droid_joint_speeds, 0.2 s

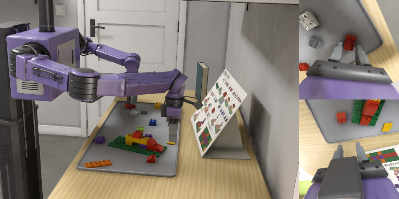R joints 85 32 89 75 -61 -103 -107, 595 -170 109, 1 0 -100, -5 100 0, 42. L joints 124 109 39 130 39 100 -143, 325 399 46, -1 0 -100, -64 77 0, 42. Torso joints 702. Base. Camera 688 -1427 655, -14 94 -31, 99 15 3

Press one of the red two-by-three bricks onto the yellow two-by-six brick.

[-0.03, 0.59, -0.12, 0.99, -0.32, 0.33, 0.28, 0.55, 0.01, -0.04, -0.20, -0.07, 0.00, -0.22, 0.11, 0.56, 0.000, 0.000, 0.000, 0.00]
